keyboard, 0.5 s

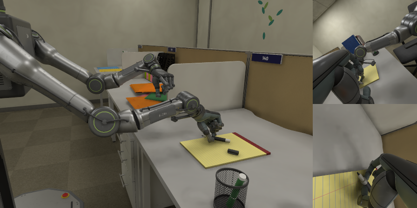R 259 428 868, 46 86 -23, 46 -1 89, 8, tips 20 36 127, 24 69 129, 8 54 74, -12 51 67, -26 50 61. L 29 266 1011, 14 91 -39, -38 42 82, 27, tips 19 -25 128, 20 -87 129, 8 -52 88, -12 -48 78, -25 -47 71. Camera 437, 0 29 96, 100 1 0

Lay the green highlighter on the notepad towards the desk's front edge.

R> z14 thumb 0 -3 0 index -5 11 -2 middle 0 -2 12 ring 0 -3 11 little 0 -2 7
